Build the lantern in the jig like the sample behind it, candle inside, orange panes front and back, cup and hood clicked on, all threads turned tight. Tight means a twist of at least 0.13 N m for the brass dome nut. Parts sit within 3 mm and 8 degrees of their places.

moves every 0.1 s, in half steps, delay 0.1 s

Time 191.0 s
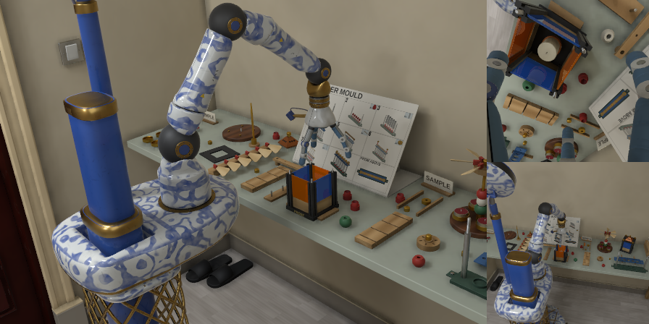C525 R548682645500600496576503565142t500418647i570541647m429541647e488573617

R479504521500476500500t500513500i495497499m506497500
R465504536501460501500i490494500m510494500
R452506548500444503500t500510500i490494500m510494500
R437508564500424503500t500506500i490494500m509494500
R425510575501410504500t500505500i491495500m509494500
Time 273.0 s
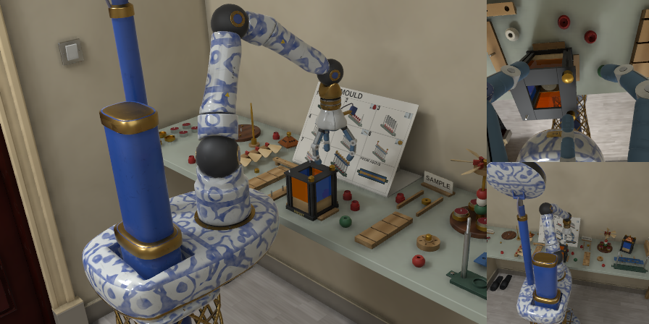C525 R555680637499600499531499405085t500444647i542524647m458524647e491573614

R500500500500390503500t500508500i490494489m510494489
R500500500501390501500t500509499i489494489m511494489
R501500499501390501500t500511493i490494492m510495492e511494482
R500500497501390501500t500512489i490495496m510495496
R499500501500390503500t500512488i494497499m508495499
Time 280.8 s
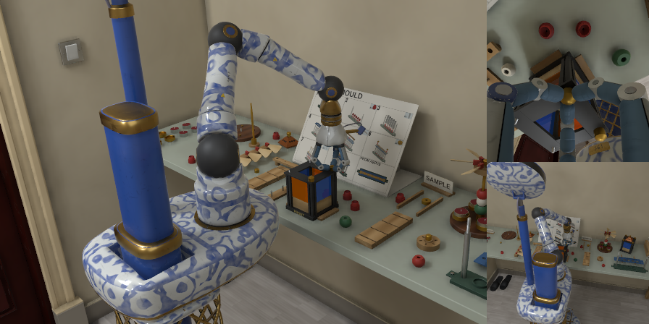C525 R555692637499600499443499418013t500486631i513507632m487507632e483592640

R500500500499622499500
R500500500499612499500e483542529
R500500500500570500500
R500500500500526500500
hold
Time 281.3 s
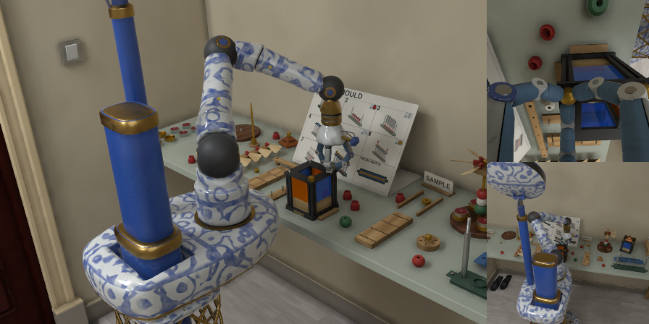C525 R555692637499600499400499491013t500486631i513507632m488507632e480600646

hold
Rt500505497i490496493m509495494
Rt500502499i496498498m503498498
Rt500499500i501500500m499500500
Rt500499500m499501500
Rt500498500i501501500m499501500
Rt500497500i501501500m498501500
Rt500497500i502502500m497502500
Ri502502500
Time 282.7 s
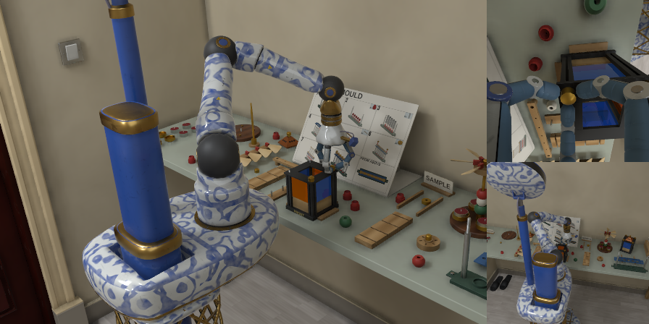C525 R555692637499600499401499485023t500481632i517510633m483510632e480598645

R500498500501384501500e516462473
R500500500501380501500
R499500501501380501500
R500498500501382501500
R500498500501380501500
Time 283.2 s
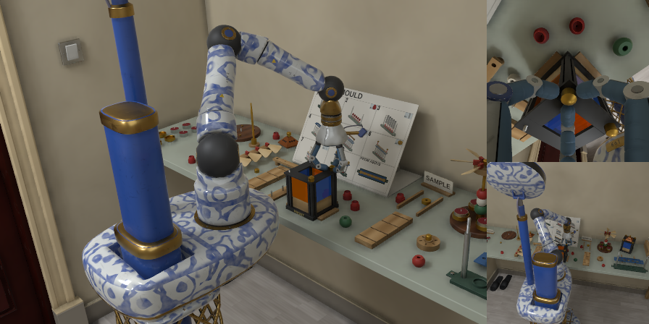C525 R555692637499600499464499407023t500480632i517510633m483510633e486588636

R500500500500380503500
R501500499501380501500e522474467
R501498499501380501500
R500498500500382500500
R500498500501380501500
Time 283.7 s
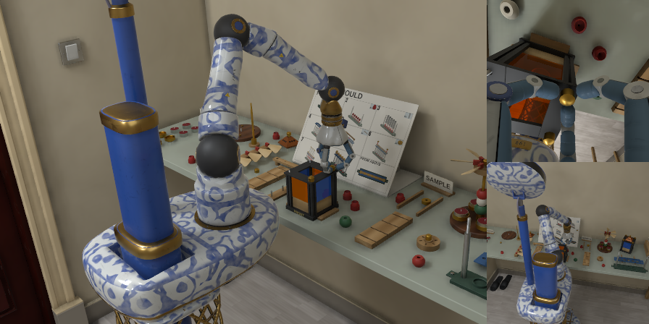C525 R555692637499600499567500426023t500480632i517510633m483510633e492580626

R500500500501380501500
R500500500501382501500
R500500500500382503500
R500498500500382503500e518490476
R500500500501380501500
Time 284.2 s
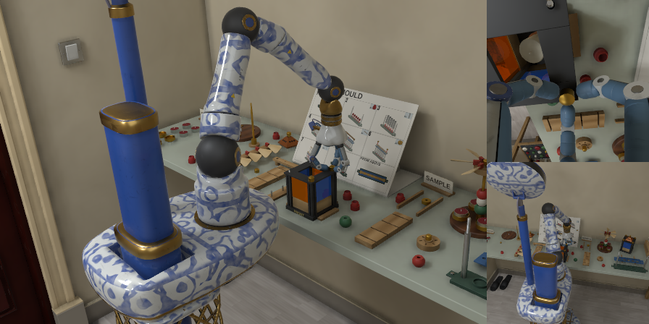C525 R555692637499600499597502525023t500480632i517510633m483510633e498576617

R500500500501380501500
R501500499501380501500
R500498500501380501500
R500500500501382501500
R500500500501380501500e514496482
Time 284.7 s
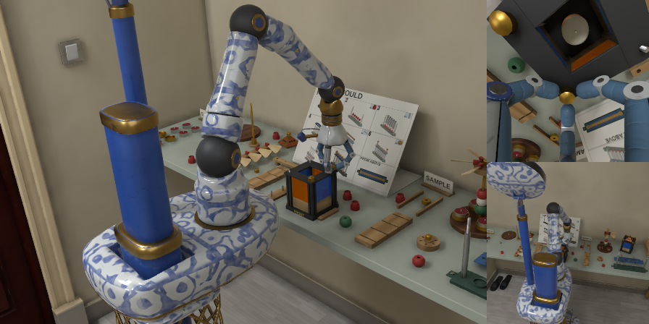C525 R555692637499600499521501598023t500480632i517510633m483510633e503574610

R500500500501380501500
R497500500500380500500
R499500499500380500500
R500500500501380501500
R501498499501382501500
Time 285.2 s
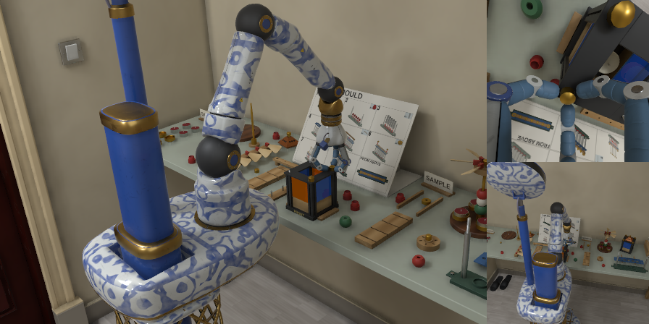C525 R555692637499600499422500563023t500480632i517510633m483510633e507573605

R501498499501382501500
R500500500500380500500
R499500501500388500500t500503500i497499500m502499500e511500488
R500500500501430501500t500505500i495497500m504498500
R500500500501474501500t500505500
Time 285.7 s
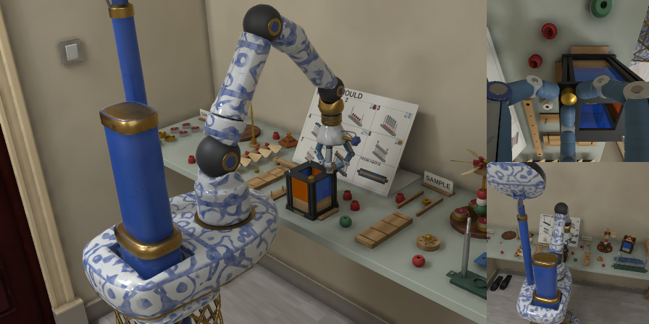C525 R555692637499600499406499465021t500482632i516509633m484509633e511573600

Rt500504500i495497499m504497500
Rt500504500i500500499m502499500
Rt500502498i495497496m504498497
Rt500505496i490494493m508495494
Rm509495493
R500498500500508500500
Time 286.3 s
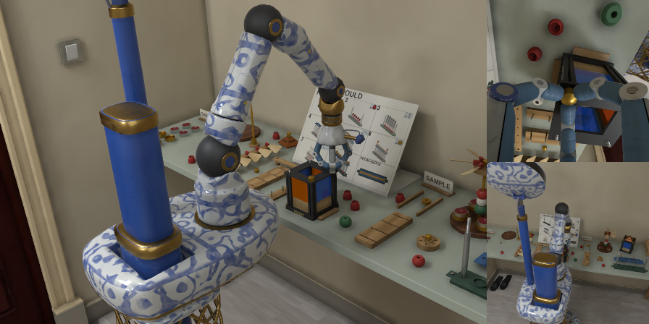C525 R555692637499600499408498460013t500486632i513508632m487507632e511573600

R500498500499548499500m508496495
R500498500499594499500
R500498500499616499500
R500498500499620499500t500506496i489494493m509495494
R500498500499620499500t500507495i488494492m510494493
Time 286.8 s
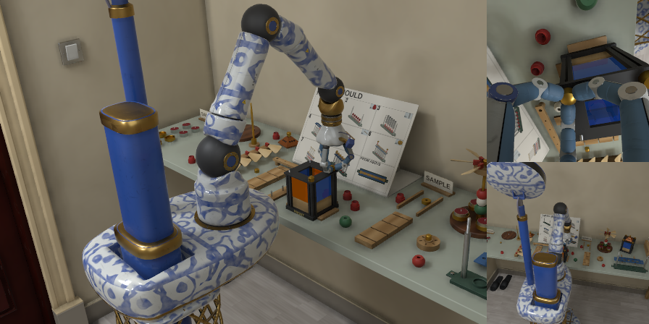C525 R555692637499600499403499526013t500486632i513507632m488507632e508573604

R500498500499620499500i487494491m511494492e482502524
R500498500499620499500
R500498500499620499500
R500498500500620500500
R500498500499620499500
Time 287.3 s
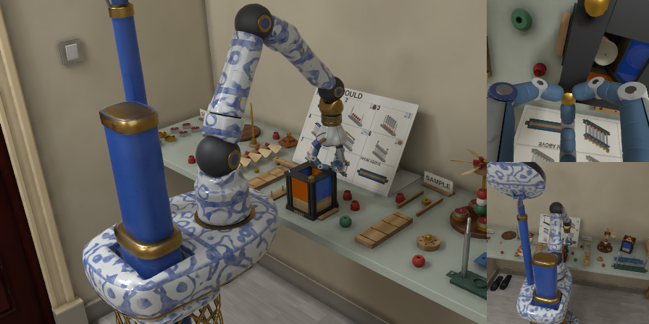C525 R555692636499600499480501598013t500486632i513507632m488507632e504574609

R500498500499620499500e477506526
R500498503499620499500
R501498501499620499500
R501498501499620499500
R500498500500620497500
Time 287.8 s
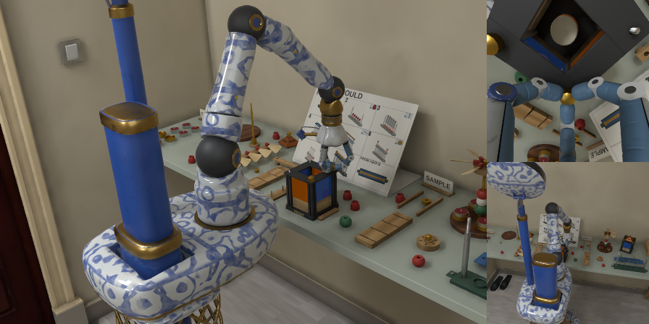C525 R555692636498600499579502562013t500485632i513506632m488506632e499576616

R500498500500618497500e474512531
R501498501499620499500
R501498501499620499500
R501498501499620499500
R500498500499620499500
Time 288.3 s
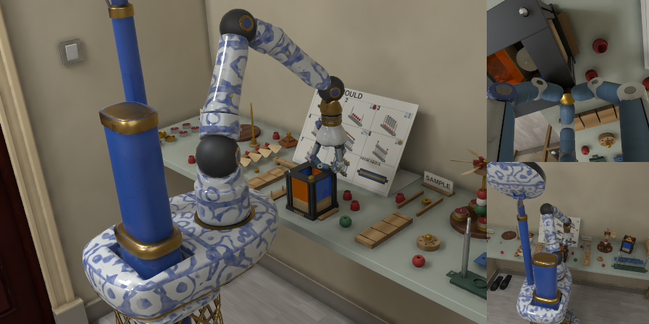C525 R555692636499600499591501458013t500485632i512506632m487506632e493579624

R500498500499620499500
R500498500499620499500e471528539
R501498501499620499500
R501498501499620499500
R500498500500620497500
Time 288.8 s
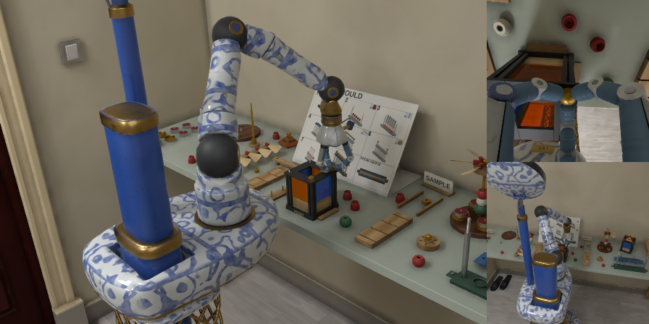C525 R555692637498600499503499400013t500486632i512507632m487507632e487587634

R500498500499620499500
R500498500499618499500e476542540
R500500500499620499500
R500498500499620499500
R500498500499612499500
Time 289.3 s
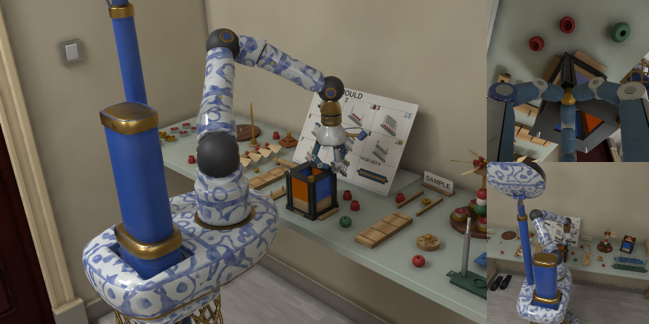C525 R555692637499600499412499452013t500486632i513507632m488507632e481597644

R500498500499570499500
R500498500500526500500
hold
R500498500499500501500
hold
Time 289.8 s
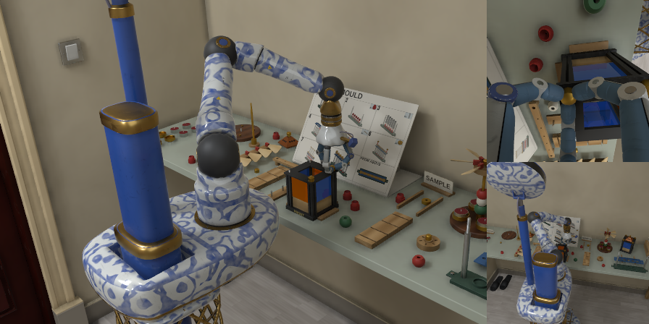C525 R555692637499600499400499493013t500486632i513507633m488507632e480600646

hold
Rt500506496i490496494m508495494
Rt500502499i496498498m503498498
Rt500499500i501500500m499500500
Rt500499500i501500500m499501500
Rt500498499i501501499m498501499
Rt500498499i501501499
Rt500496500i502502499m497502500
Rt500498500
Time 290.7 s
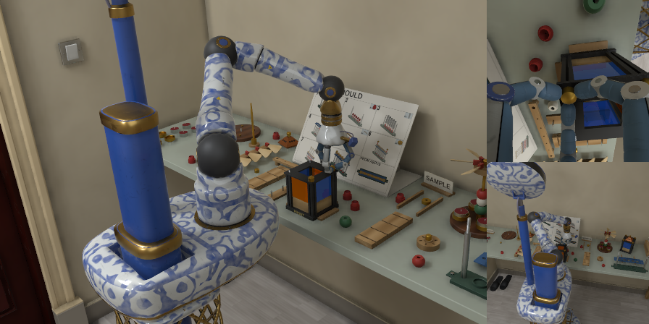C525 R555692637499600499400499493019t500482632i516508633m486509632e480600646

hold
Rt500499500
R499500499500492500500m499500500
R499500499500450500500t500499501e503488492
R500500500501406501500
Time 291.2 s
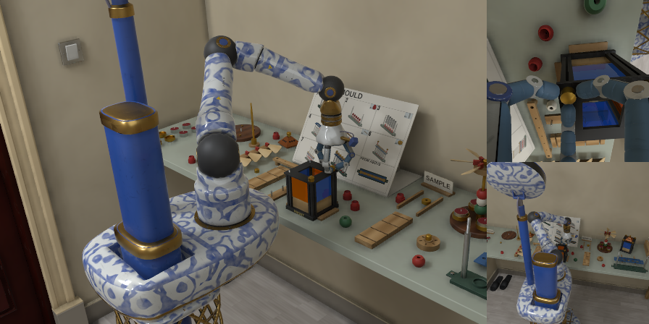C525 R555692637499600498402499478023t500480632i517509632m483510632e480599645

R500500500501384501500
R501498499501380501500
R500498500501380501500
R500498500501380501500e520466466
R500500500501380501500
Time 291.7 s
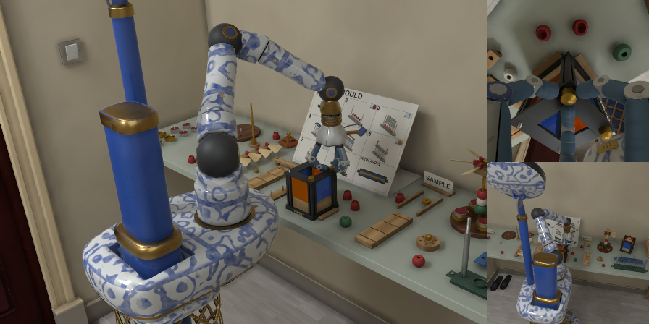C525 R555692637499600499473499404024t500480633i517510632m483510632e485588636

R500500500501378501500
R501498499501378501500
R500498500501380501500
R500500500500380500500e523478469
R500500500500380500500
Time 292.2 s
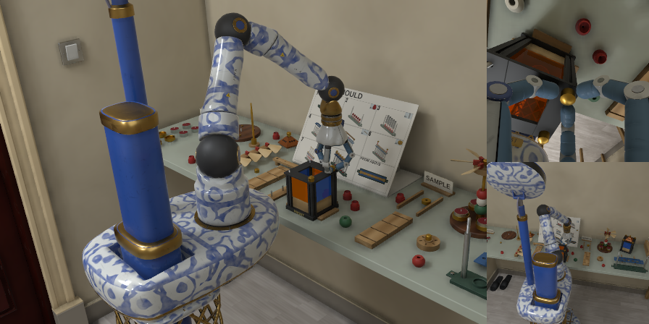C525 R555692637499600499575500434024t500480633i517510632m483510632e492580626

R500500500500380503500
R500498500500378503500
R501498499501380501500
R500500500501380501500e519490473
R500500500500380503500
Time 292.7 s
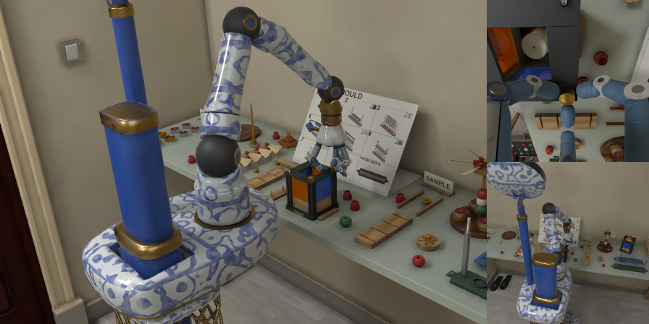C525 R555692637499600499593501538024t500480633i517510632m483510632e498576617

R500500500500380503500
R500498500501380501500
R500498500501380501500
R500500500501380501500
R500500500501380501500
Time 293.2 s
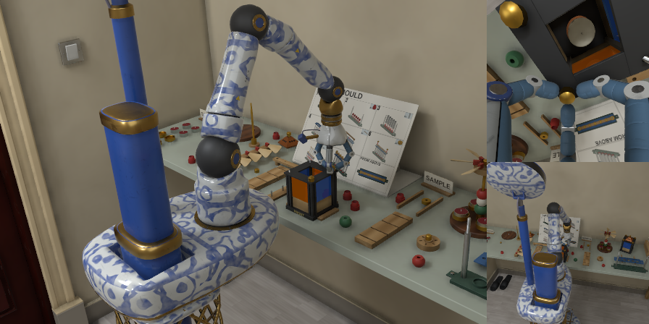C525 R555692637499600499508501600024t500480633i517510632m483510632e503574610

R500500500501380501500e515496484
R500500500501388501500t500503500i497499500m502499500
R500500500500428500500t500505500i496498500m504498500
Rt500505500i496498500
R499500499500496500500t500504500i496498500m504498500
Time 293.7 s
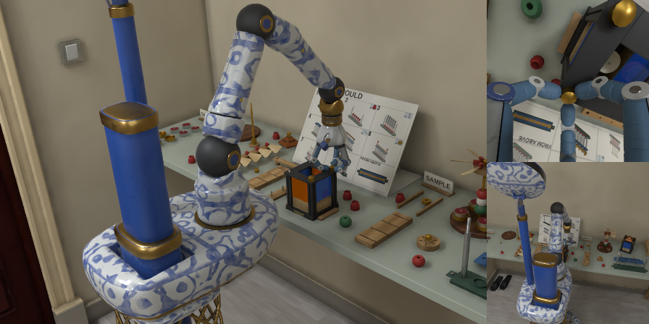C525 R555692637499600499437500578017t500484633i515509633m486508632e506573607

R500500500t500499500i501500500m504498501
Rt500500499i499499499m499500500
Rt500503498i494496496m504497497
Rt500507496i490494494m507496494
R500500500500508500500i490495494m508495494
R500500500500550500500i491495494
R500498500499594499500m507496495
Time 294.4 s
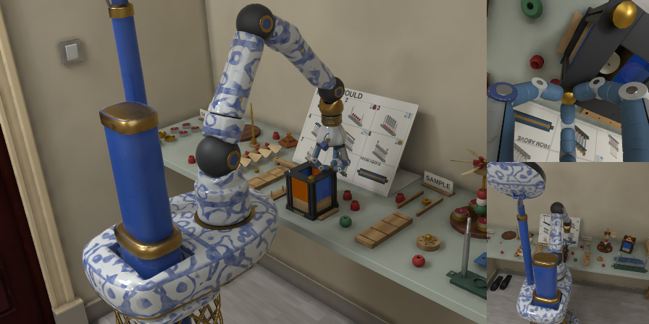C525 R555692637499600499442500581013t500486632i513508632m488507631e505573607

R500498500499616499500m508496495
R500498500499620499500t500507496i490494493m509495494
R500498500500620500500t500508495i488493492m510495493e479506527
R499500501499620499500i488493491m510494492
R499500501499620499500
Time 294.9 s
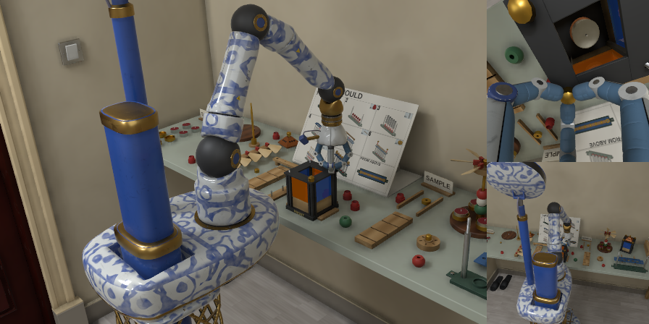C525 R555692636498600499543502591013t500485632i513507632m488507631e501575614

R500498500499620499500i489494492
R500498500499620499500
R500498503500620497500
R500498503500620497500
R500498503499620499500e472518535
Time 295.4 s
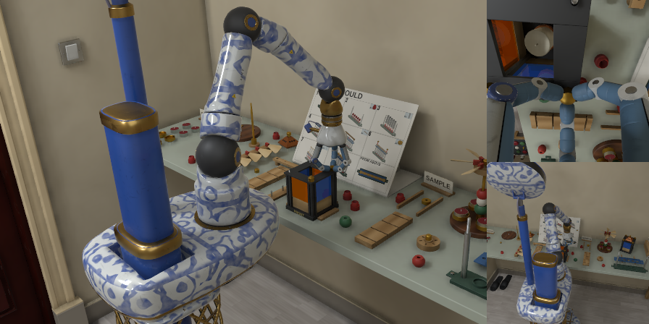C525 R555692636499600499600501503013t500485632i512507632m488506632e496577620

R501498501499620499500
R501498501499620499500
R501500501499620499500
R501498501499622499500e472528541
R501498501497622497500
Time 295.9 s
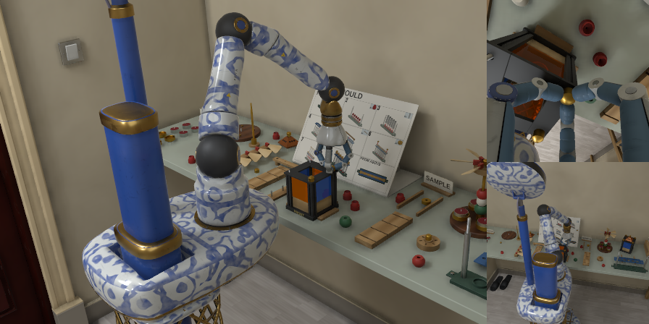C525 R555693636498600499547500412013t500486632i512508632m487507632e489583630

R501500501497620497500
R500500500499620499500
R500500500499620499500
R500498500499620499500e475542538
R500498500499622499500
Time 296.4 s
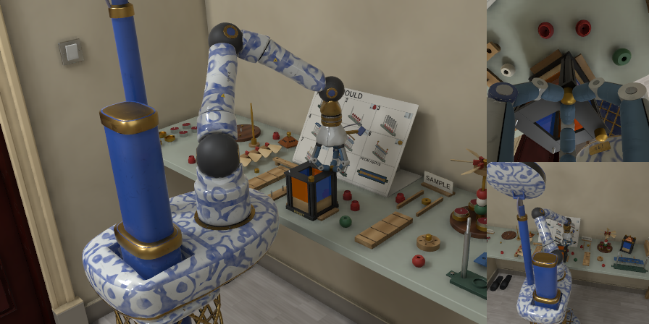C525 R555693637499600499442498418013t500486632i513508632m488507632e483592640

R500500500499620499500
R500500500499612499500
R500500500499572499500i489492492m511494492
hold
hold
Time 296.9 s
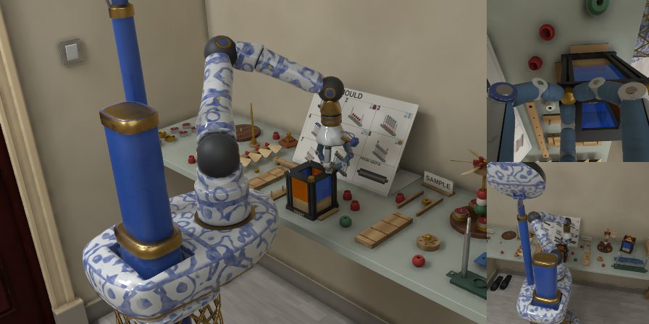C525 R555693637499600499400499492012t500486632i513507632m488507631e480600646

hold
Rt500504497i494496496m506497496
Rt500500501i499500500m501500500
Rt500499500i501500500m499500500
Rt500498500i501501500m499501500
Rt500498499i501501499m498501499
Rt500497500i502501500m498501500
Rt500497500i503501500m497502500
Ri502501500m498501500
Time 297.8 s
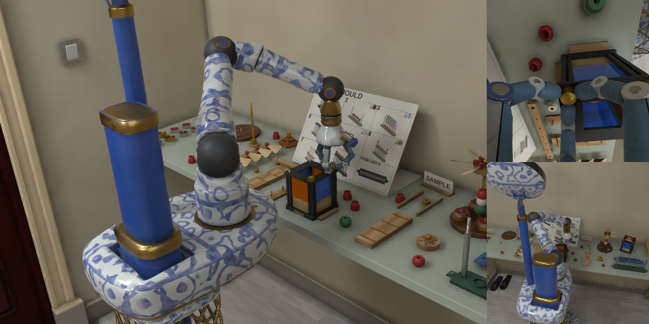C525 R555693637499600499400499492020t500482632i516509633m485509632e480600646

Rm498501500
Rm499501501
R500498500500478500500m499501501
R500498500501434501500e508480488
R500498500501404501500
R501500499501394501500
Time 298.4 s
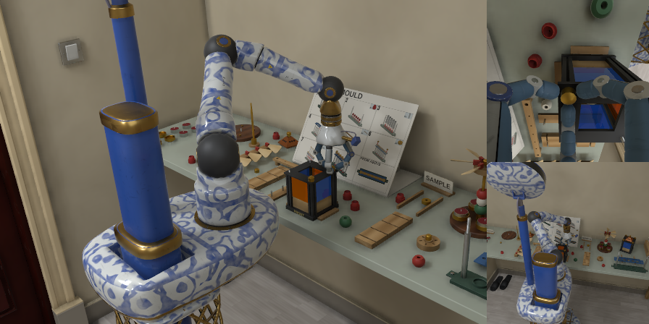C525 R555692637499600499408498462023t500480632i517510632m483510632e481596643

R500500500500392503500
R500498500501392501500
R500498500501390501500
R501498499500392500500e517472468
R500498500500392500500
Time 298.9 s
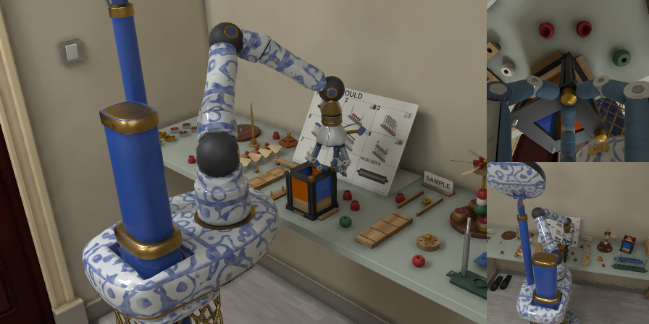C525 R555692637499600499482498402023t500480632i517510632m483510632e487587635

R500498500501392501500
R501498499501392501500
R501500499501392501500e521480473
R500500500500392503500
R500500500501392501500
